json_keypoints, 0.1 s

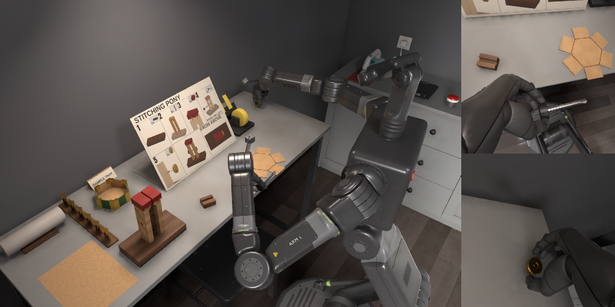R 653 -492 21, -1 0 -100, 66 -76 0, 39, tips 15 20 124, 24 74 125, 6 73 125, -10 40 66, -21 39 60. L 337 130 98, -51 -51 -70, -84 9 54, 23, tips 15 -26 124, 24 -65 126, 6 -63 125, -10 -43 56, -22 -42 51. Base. Camera -64 1020 1000, 39 -68 -61, -86 -50 0
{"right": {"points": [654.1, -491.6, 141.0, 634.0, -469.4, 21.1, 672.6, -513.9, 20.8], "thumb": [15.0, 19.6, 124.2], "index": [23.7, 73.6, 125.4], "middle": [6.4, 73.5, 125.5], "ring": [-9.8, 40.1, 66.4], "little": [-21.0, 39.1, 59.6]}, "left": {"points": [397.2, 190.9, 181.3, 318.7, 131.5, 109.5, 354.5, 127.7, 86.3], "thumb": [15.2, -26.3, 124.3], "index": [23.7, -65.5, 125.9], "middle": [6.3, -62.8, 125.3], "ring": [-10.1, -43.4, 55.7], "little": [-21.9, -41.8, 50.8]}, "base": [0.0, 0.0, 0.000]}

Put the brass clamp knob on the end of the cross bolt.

{"right": {"points": [653.5, -491.7, 136.0, 636.1, -472.5, 16.0, 669.7, -511.2, 15.9], "thumb": [15.0, 23.5, 124.2], "index": [23.6, 68.7, 125.5], "middle": [6.4, 68.6, 125.5], "ring": [-9.9, 40.2, 65.8], "little": [-21.6, 39.1, 59.7]}, "left": {"points": [396.9, 191.1, 181.6, 324.7, 131.0, 105.7, 347.8, 128.5, 90.6], "thumb": [18.0, -48.1, 118.0], "index": [21.4, -50.1, 120.9], "middle": [6.3, -55.6, 122.7], "ring": [-10.3, -43.6, 55.5], "little": [-21.2, -40.9, 51.7]}}
